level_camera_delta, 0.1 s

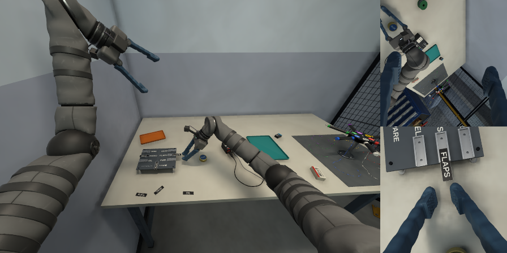R -27 557 532, -55 83 -2, -6 -1 100, 21. L -155 115 532, 57 68 46, 26 -68 69, 124. Camera 596, 0 56 83, 100 0 0

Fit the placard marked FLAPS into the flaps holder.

R493500492500500500500
